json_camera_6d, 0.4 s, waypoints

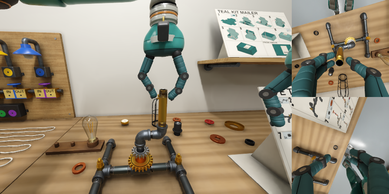R 260 48 175, 0 97 25, 46 22 -86, 47, tips 0 -32 145, 12 31 147, -12 31 146. L 41 -11 274, 2 97 24, -98 -3 20, 27, tips 0 22 145, 12 -21 147, -12 -22 147. Base. Head 14 15. Camera 314, 0 -97 -25
{"right": {"position": [0.260, 0.048, 0.175], "rotation": [0.887, -0.112, 0.447, 0.461, 0.222, -0.859], "gripper": 0.047, "thumb": [0.000, -0.032, 0.145], "index": [0.012, 0.031, 0.147], "middle": [-0.012, 0.031, 0.146]}, "left": {"position": [0.041, -0.011, 0.274], "rotation": [-0.199, 0.235, -0.951, -0.980, -0.025, 0.199], "gripper": 0.027, "thumb": [0.000, 0.022, 0.145], "index": [0.012, -0.021, 0.147], "middle": [-0.012, -0.022, 0.147]}, "base": [0.000, 0.000, 0.000], "head": [0.250, 0.254]}

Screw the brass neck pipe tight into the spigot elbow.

{"right": {"position": [0.260, 0.048, 0.176], "rotation": [0.887, -0.113, 0.447, 0.461, 0.222, -0.859], "gripper": 0.046, "thumb": [0.000, -0.032, 0.145], "index": [0.012, 0.031, 0.147], "middle": [-0.012, 0.031, 0.146]}, "left": {"position": [0.041, -0.011, 0.272], "rotation": [0.594, 0.182, -0.783, -0.804, 0.174, -0.569], "gripper": 0.028, "thumb": [0.000, 0.023, 0.145], "index": [0.012, -0.022, 0.147], "middle": [-0.012, -0.022, 0.147]}, "base": [0.000, 0.000, 0.000], "head": [0.250, 0.254]}
